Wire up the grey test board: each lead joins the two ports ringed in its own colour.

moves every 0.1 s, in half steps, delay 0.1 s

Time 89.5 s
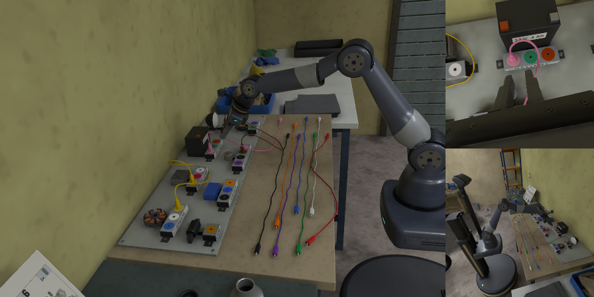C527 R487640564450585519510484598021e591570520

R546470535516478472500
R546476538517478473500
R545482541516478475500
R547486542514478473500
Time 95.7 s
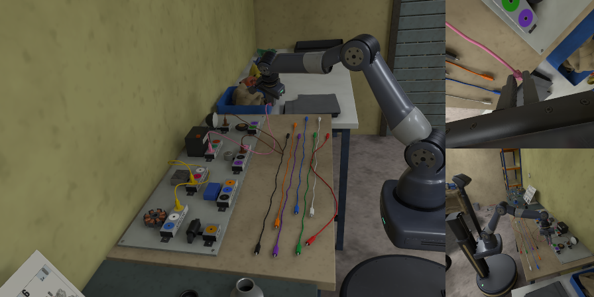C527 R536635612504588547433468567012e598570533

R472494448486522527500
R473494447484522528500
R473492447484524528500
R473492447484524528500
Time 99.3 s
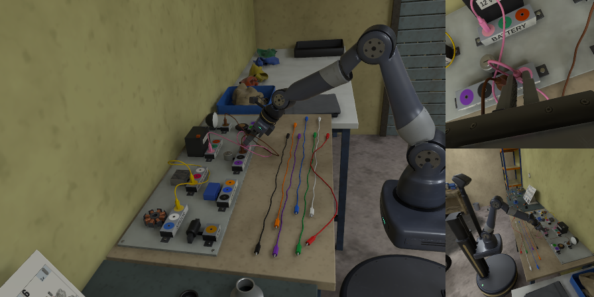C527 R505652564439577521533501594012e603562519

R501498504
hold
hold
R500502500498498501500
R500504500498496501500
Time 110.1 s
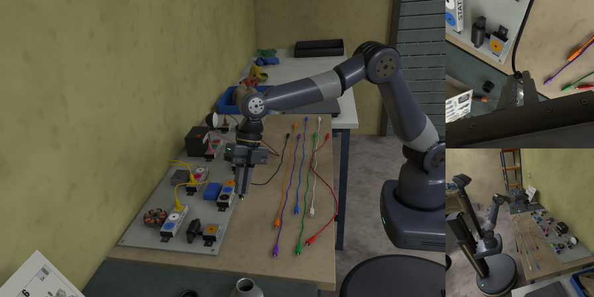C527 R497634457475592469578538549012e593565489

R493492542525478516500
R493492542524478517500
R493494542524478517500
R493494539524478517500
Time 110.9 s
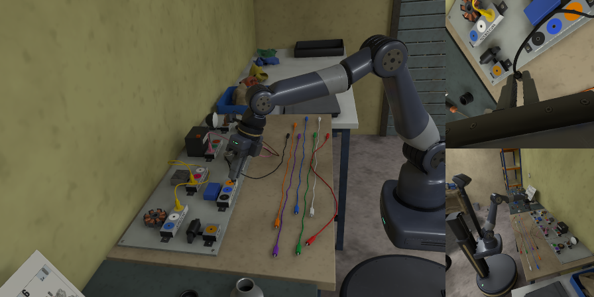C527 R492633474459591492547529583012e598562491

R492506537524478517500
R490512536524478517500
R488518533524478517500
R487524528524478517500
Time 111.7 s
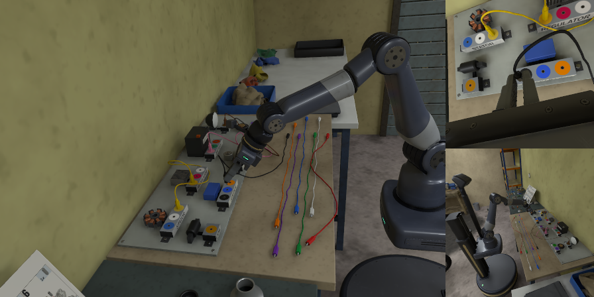C527 R487643485438578505512503599012e599562492

R494530502507494505500
R497516502
hold
hold
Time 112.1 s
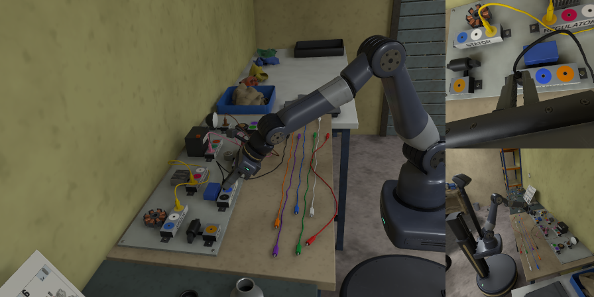C527 R485648485436577506510500600012e597563492

hold
R498508501
R494518502
R494520502
R498512501
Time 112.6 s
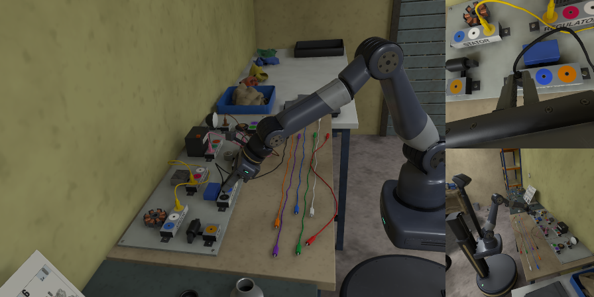C527 R484650485436577506510500600012e595564492

R501510502
R501510502
R498508501
R497508502
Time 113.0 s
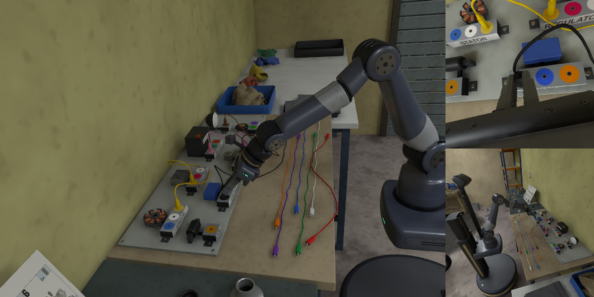C527 R484653485436577506510500600012e594565491

R498510501
R500518503
R501524502
R501528502499500498500
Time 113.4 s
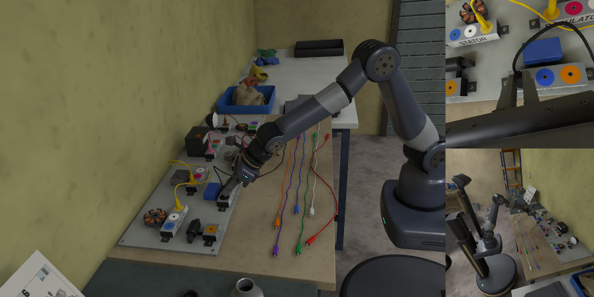C527 R484654485435576506510501600012e593565491

R504528502
R504532502
R504528502
hold
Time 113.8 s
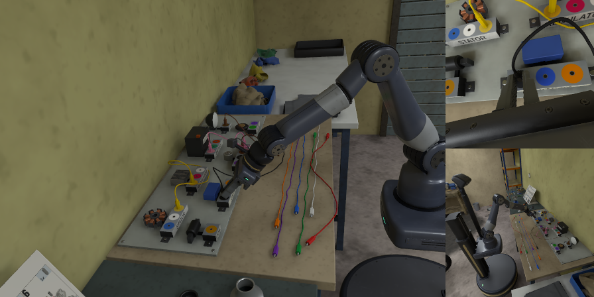C527 R484656485434575505509501600013e592566491

hold
hold
R501510502
R501500502499500493510
R501496502499500496506
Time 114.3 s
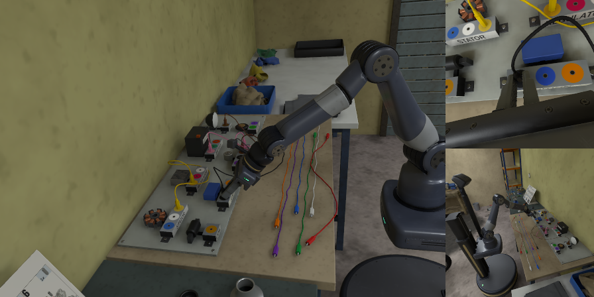C527 R484656485435576506510501600012e592566491

R501496502
hold
R503496500
R501488502
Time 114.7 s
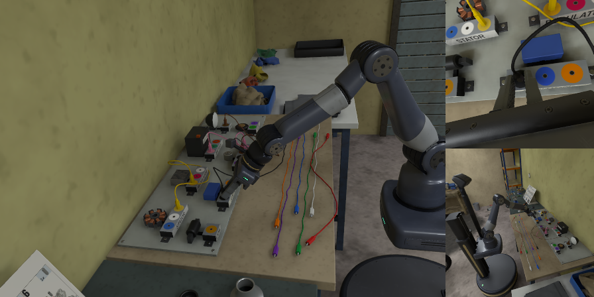C527 R484656485436577505510501600018e592566491

R498478501
R498472501
R498472501
R494480502
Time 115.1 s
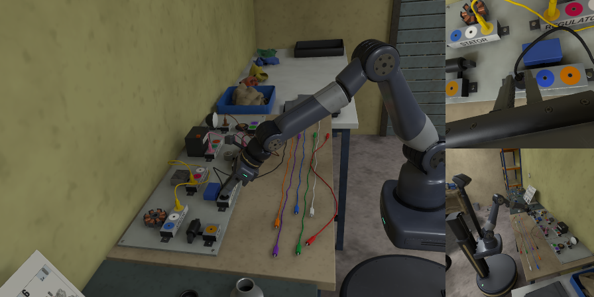C527 R483651485436577505510501600018e594565492

R490490503
R491496502
hold
hold
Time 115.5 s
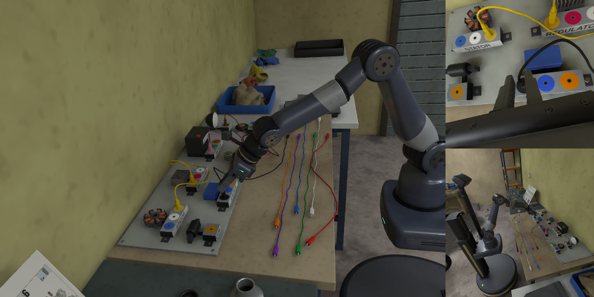C527 R481649486436577505510501600018e593565492

R503498500500500500482
hold
hold
hold
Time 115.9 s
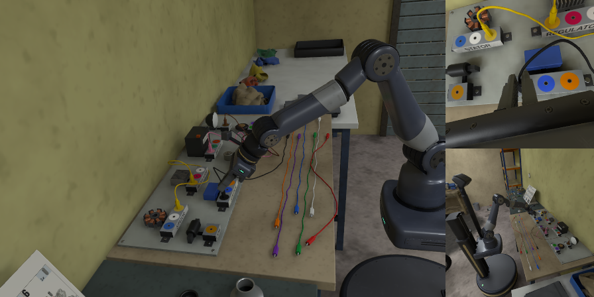C527 R481649485436577505510501600008e593565492

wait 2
R501504502
R501510502
R501518502
R501524502
R501532502
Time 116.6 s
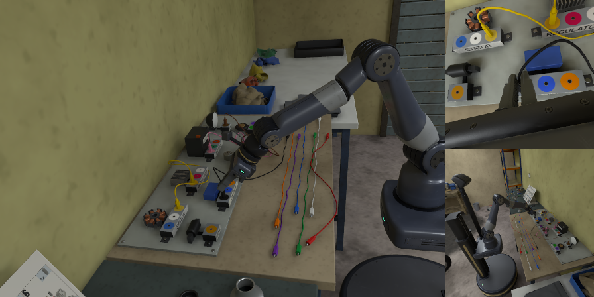C527 R481649486435576505510501600007e593565492

R503536500
R504536502
hold
hold
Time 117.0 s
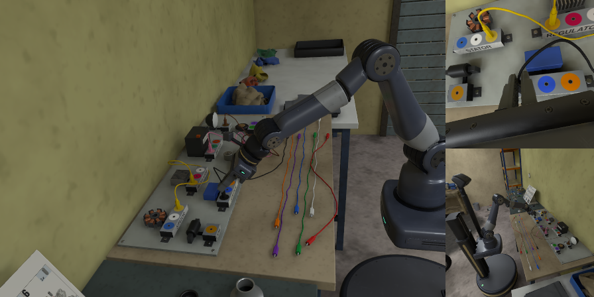C527 R481650486433574505509501600008e593565492

R501540502
R501544502
R501546502
hold
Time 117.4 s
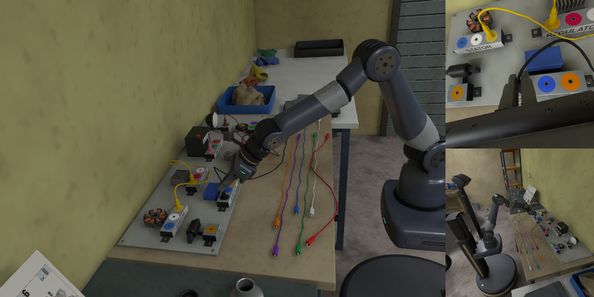C527 R481650486433574505509501600008e593565492

hold
R501522502
R501502502500500490511
R501498502
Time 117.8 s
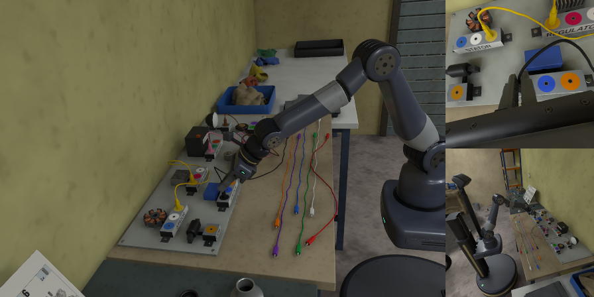C527 R481650485435576505510501600012e593565492

R501498502
hold
hold
hold
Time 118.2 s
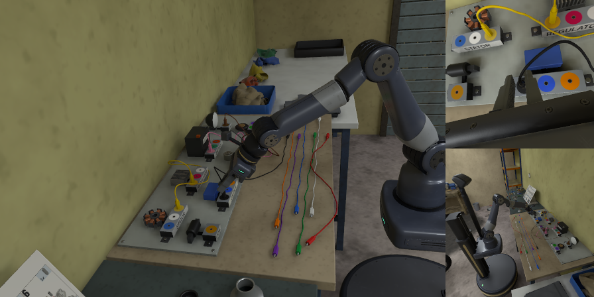C527 R481650485436577505509501600019e593565492

hold
R506508501
R511520501
R513526500
R511524501
R508512501
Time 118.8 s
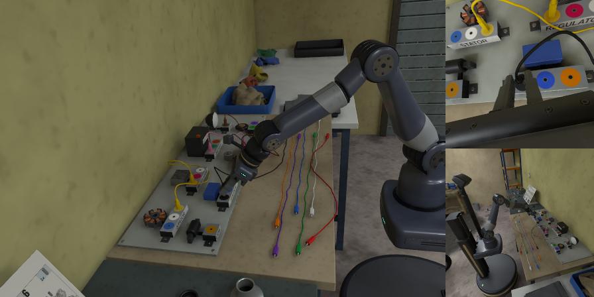C527 R483654485436577505509501600019e592566491

R504504502
hold
R501500502500500500481
R503498500
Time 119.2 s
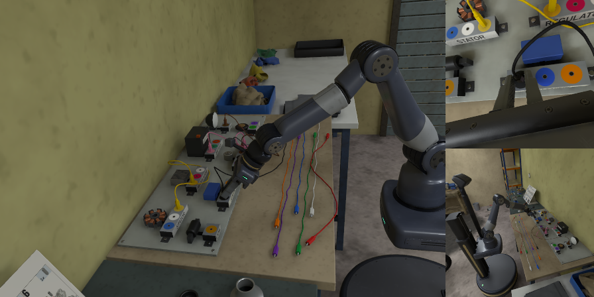C527 R483655485436577505509501600019e592566491

hold
hold
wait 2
R502492503
R502484503
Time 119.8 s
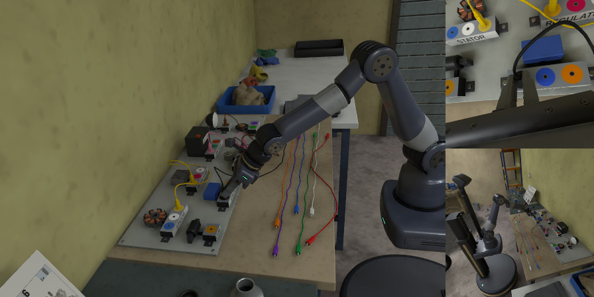C527 R483655485436577505509501600012e592566491

R502476503
R502470503
hold
R503490500
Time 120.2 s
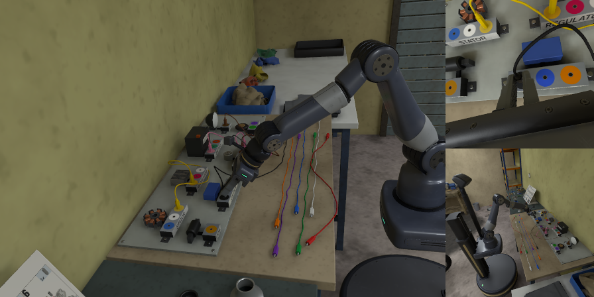C527 R483651486436577505509501600012e594565492

hold
hold
hold
hold
R497504502
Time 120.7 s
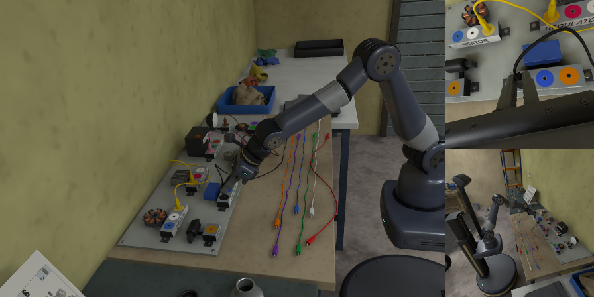C527 R484651485436577505509501600012e594565492

R494508502
R490504498
R493498491500500497500
R504498486
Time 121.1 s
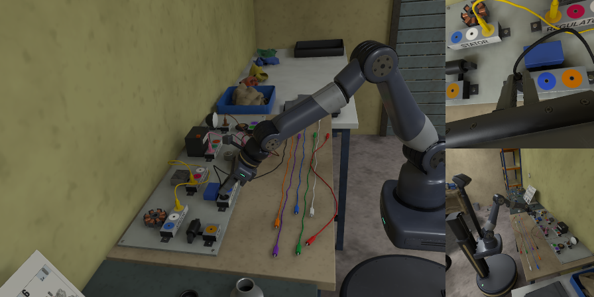C527 R482652484437577505509501600012e592566491

R514500486
R523498494
R525498503500500497500
R521496514
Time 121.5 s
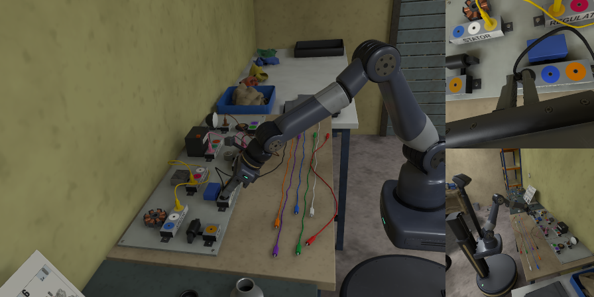C527 R485653483438578506509500600012e594565491

R512498521
R500498526499498498500
R490498523
R483500514500500497500
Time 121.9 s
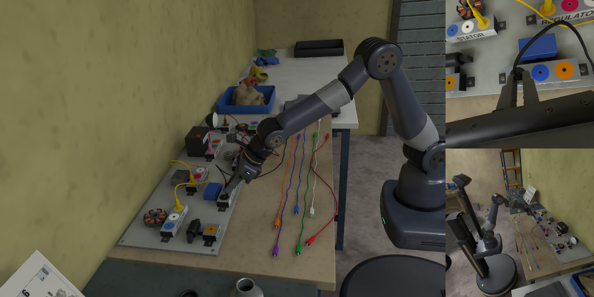C527 R486652487439579505509501600012e594564493

R478500505
R482498494500500497500
R492496486
R507496487
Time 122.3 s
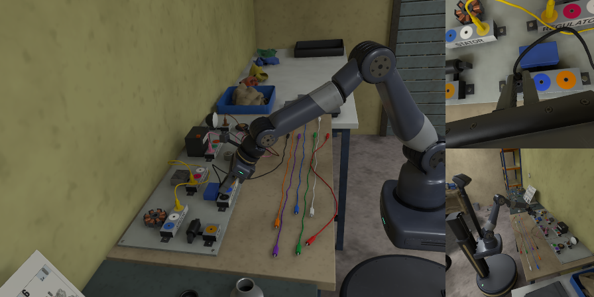C527 R482652486441580505509500600012e591566492

R518496493
R516496497
hold
hold
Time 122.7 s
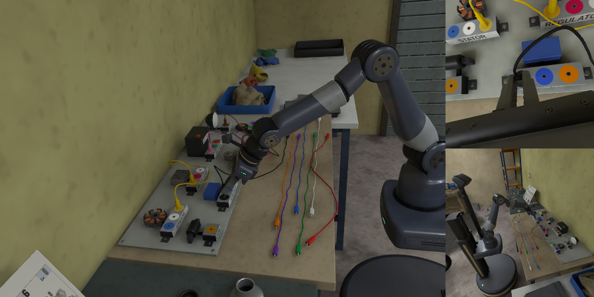C527 R484652485441580505509500600012e593565492

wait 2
R500500500499500498500
R497504500
R496506501
R498510501
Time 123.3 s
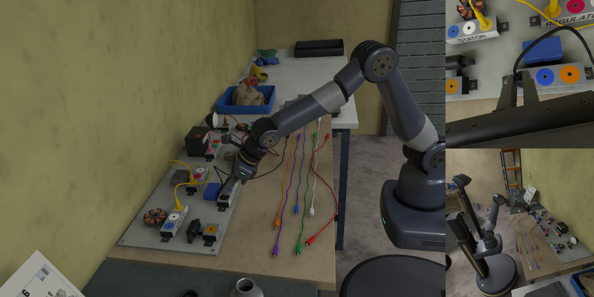C527 R483653485441581505509501600012e592566492

R501512502
R504516502
R504522502
R504522499
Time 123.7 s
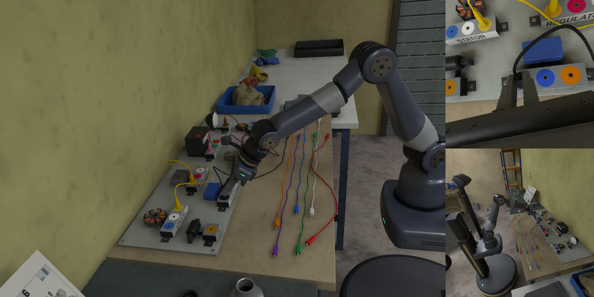C527 R483654485440580505509501600012e591566492

R504526499
R504528499
R504530499
hold
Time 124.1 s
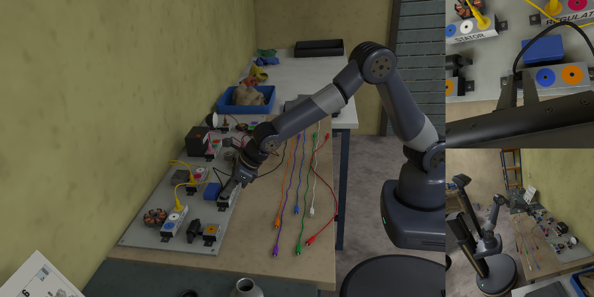C527 R483655485439579505509501600013e591567491

hold
R503522500
hold
R503520500
R503508500
R503496500
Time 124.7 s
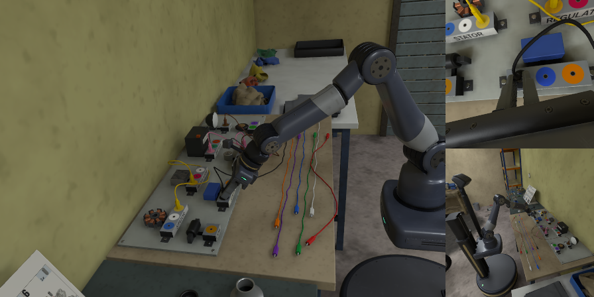C527 R483656485439579505509500600012e591567491

R503494500
hold
hold
R503494500500498500510
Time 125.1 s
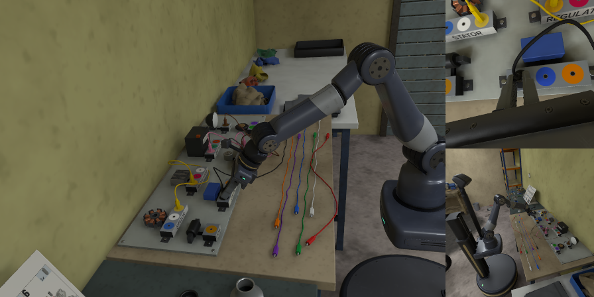C527 R483656485441581505509500600012e591567491

R503494500500498500509
hold
hold
R507492499
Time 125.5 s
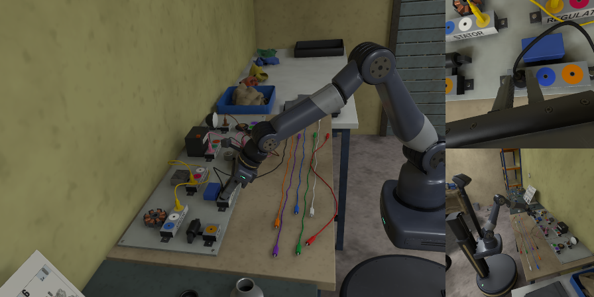C527 R484656485441581504508500600021e591567492

R516480500
R528464500502498499500
R541450503505494493500
R548440512510490487500
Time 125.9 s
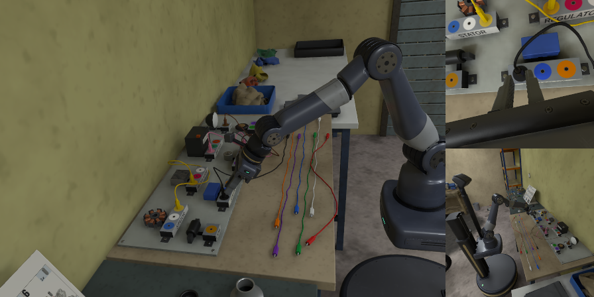C527 R489649485443582505506498600021e597563492

R550440524514484479500
R547446539516480475500
R545456553517478473500
R542468562518480475500
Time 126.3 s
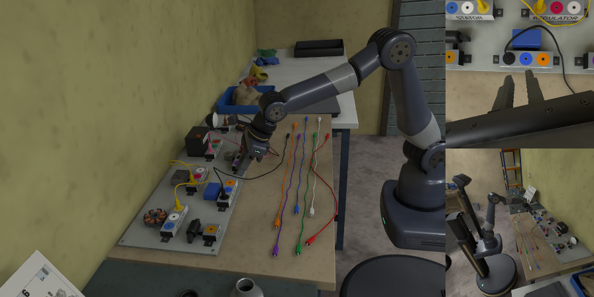C527 R499637493457590508491487599021e605559495

R541478567518480475500
R542482572518478475500
R542488574517478473500
R541494570517480473500
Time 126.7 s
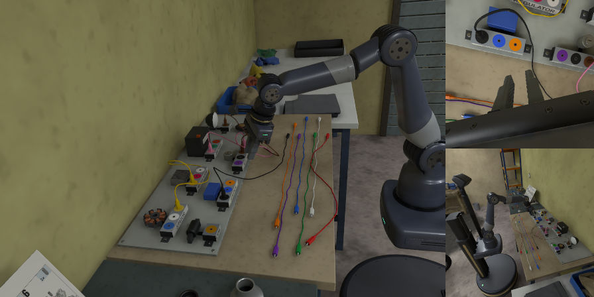C527 R508633508472595514472478593021e606558499

R542498572518480475500
R541496570518480475535
R542496572518480475500
R539498568518480475500
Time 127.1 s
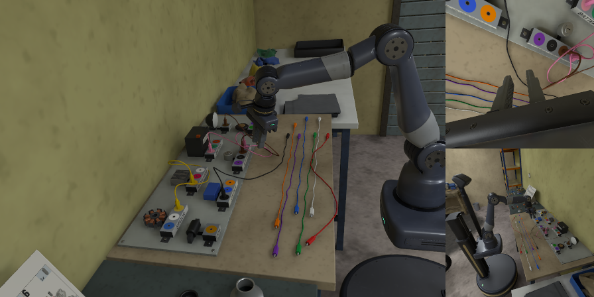C527 R516633523488596524453473584033e606558501

R542496569518478475500
R542496569518478475500
R541496570518480475500
R541498570518480475500
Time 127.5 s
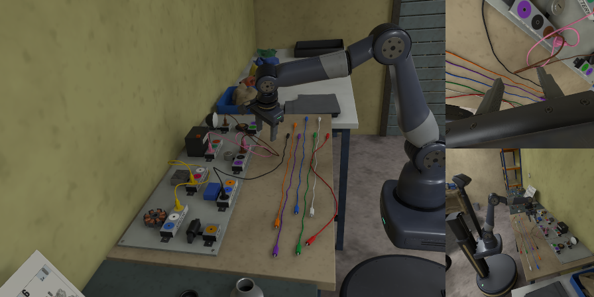C527 R525632538501593536435473571056e606558504

R539496568518480475500
R541496570518480475500
R539498568518480475500
R539502568518478475500
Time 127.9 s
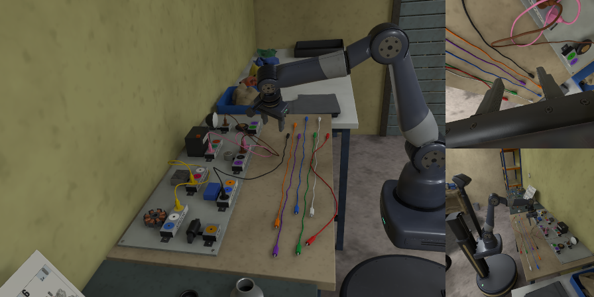C527 R533632553511586549421478557056e606558506

R539504568518478475500
R539510568518480475500
R535516567518480475500
R533522566518478475500
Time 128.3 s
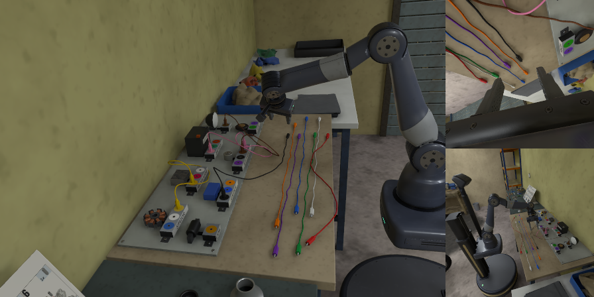C527 R541634568518576563409488541056e606559509

R530526563518478475500
R527526553515482478500
R520522541510488484500
R512514524507494492500
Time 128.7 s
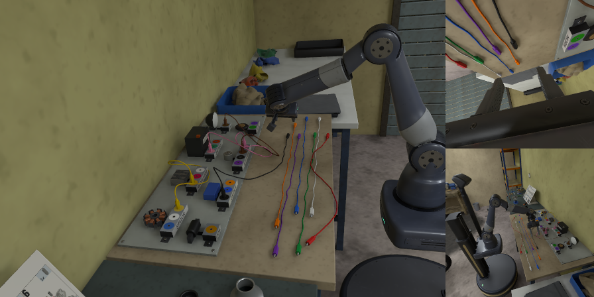C527 R547640580520565573404500527056e604560512

R506506511
hold
hold
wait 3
R502500499
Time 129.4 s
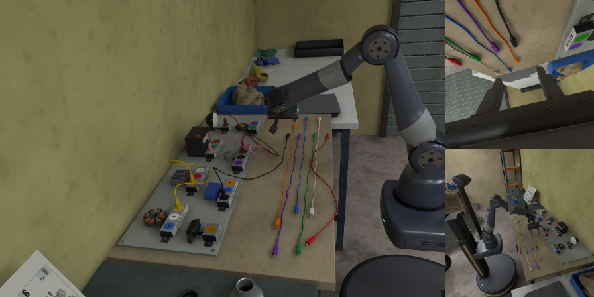C527 R547640581521564574404500527056e603560512

hold
R502500499
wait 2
R502510506500500500463
R506524513
R508538522
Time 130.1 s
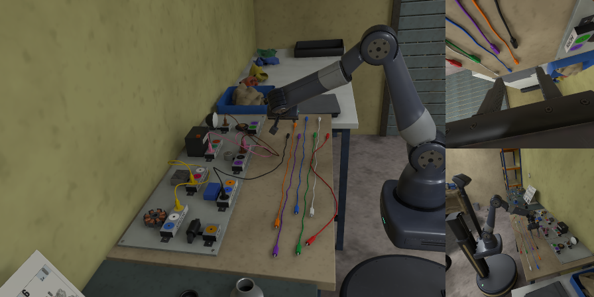C527 R547643582521564574404500527044e602561513

R508544527
R510546528
R510548528
R508548527
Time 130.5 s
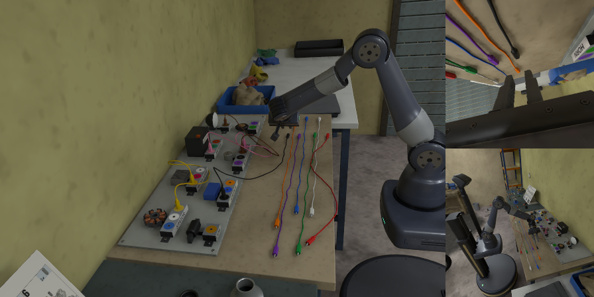C527 R549653588521564574404500527019e598564518

R507546525
R507538518
R503526510
R499514506501500502500
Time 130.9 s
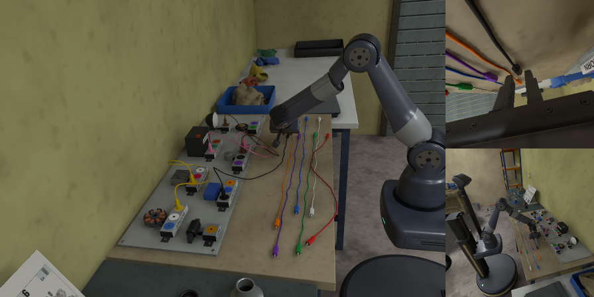C527 R550662592521564574404500527019e594568521

R494504505
R496502501
R500504500
R502504499
